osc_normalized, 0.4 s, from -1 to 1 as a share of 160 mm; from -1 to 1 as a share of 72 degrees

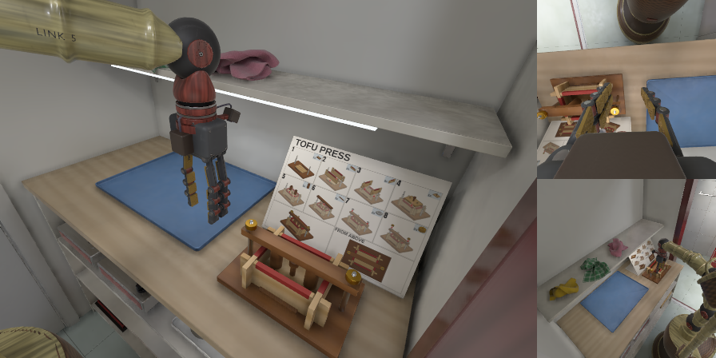R 486 -121 235, 0 0 -100, -15 99 0, 60. Base. Camera 263 -484 554, 64 56 -52, 69 -72 6

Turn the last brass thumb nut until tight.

done
